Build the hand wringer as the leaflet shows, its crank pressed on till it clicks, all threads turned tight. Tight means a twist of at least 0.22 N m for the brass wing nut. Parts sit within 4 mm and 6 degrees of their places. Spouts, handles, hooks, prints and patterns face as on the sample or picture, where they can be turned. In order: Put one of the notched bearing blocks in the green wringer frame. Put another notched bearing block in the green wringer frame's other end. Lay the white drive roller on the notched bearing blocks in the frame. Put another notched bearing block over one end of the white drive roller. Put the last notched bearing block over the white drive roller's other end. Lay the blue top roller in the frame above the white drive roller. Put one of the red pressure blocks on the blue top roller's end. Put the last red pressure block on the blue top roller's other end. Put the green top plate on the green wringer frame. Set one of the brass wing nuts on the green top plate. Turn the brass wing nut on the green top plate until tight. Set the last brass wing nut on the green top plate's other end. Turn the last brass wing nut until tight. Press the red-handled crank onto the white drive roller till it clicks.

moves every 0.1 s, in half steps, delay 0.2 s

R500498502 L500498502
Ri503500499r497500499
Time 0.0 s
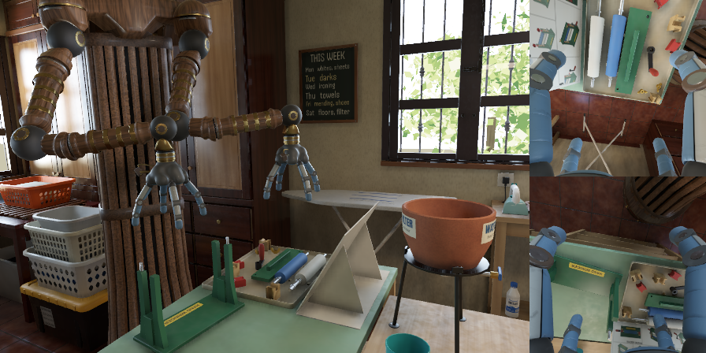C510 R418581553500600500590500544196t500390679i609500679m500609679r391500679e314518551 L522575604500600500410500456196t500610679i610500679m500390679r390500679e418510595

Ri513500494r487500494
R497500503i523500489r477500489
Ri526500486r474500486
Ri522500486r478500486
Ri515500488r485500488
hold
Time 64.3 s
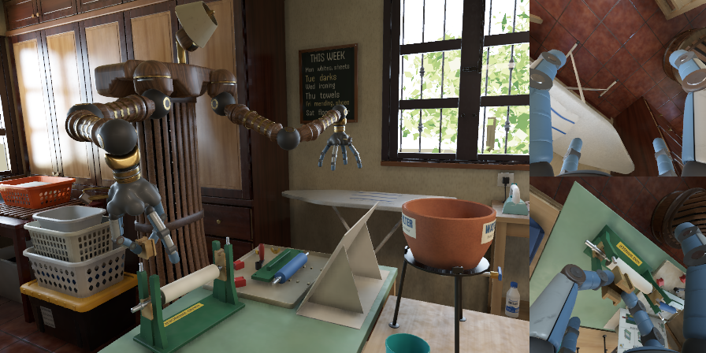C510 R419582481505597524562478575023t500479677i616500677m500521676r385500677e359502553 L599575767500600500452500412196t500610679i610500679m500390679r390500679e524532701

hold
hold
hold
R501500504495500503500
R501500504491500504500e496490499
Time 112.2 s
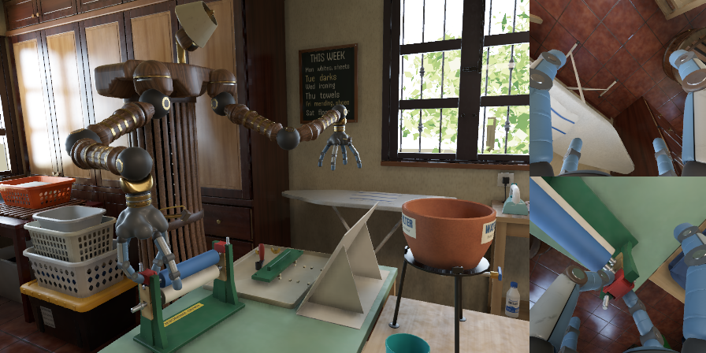C510 R419600480502600502438502421023t500480678i615500677m500522678r384500677e351522560 L599575767500600500452500412196t500610679i610500679m500390679r390500679e524532701

Rt500499500m500502500
Rt500499499m500502499
Rt500498500m500503500
Rt500496500m500504500
Ri507500497m500503500r493500496
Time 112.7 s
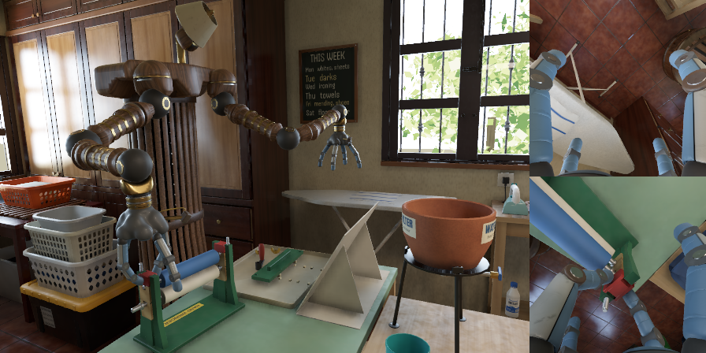C510 R419600480502600502438502421028t500477678i615500677m500524678r384500677e351522560 L599575767500600500452500412196t500610679i610500679m500390679r390500679e524532701

Ri516500491m500502500r483500491
Rt500499500i517500491r483500490
R499484504t500499500i516500490r484500489
R501462506i511500493r489500492e502478492
R505436515500496500500i509500493r491500493e494468492
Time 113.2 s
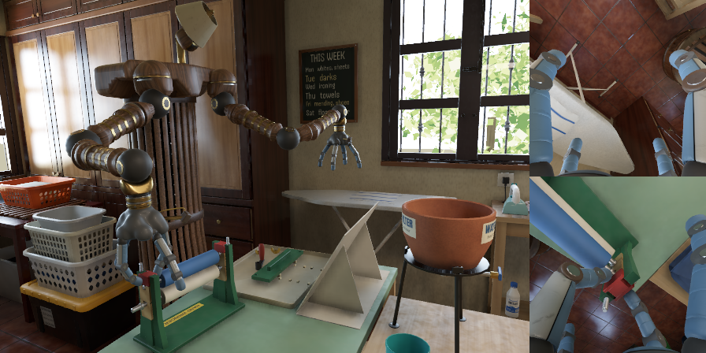C510 R419599480502600502439502421035t500473679i633500668m500527678r367500668e350522560 L599575767500600500452500412196t500610679i610500679m500390679r390500679e524532701

R511416533500490500500i508500494r493500495e487464493
R523420559500480500500t500501499i507500494m500498499r494500495e479474501
R534444582500472500500t500505498i502500499m500493497r499500499e481488504
R540476598500466500500t500501500i503500498m500498500r498500498e484504506
R545500603502464500500t500504498i498500502m500494497r502500502e490514508
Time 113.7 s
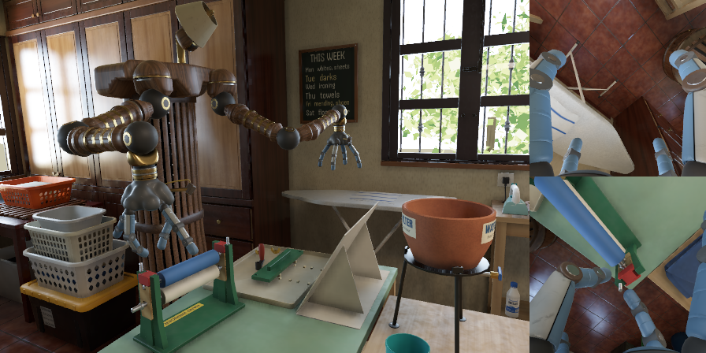C510 R424581491501600500450501413032t500474678i644500659m500525678r356500659e343515560 L598575767500600500452500412196t500610679i610500679m500390679r390500679e524532701

R547512604502462499500t500508497i495500504m500489495r507500505e499518506
R550516602502462499500t500499500i502500498m500500501r498500499e503520505
R552516601500462500500t500501500i502500498m500497500r501500501e512518501
R554516601500462500500t500494503i505500496m500509504r494500495e521518497
R556516600502462500500i505500496r498500498e528516494
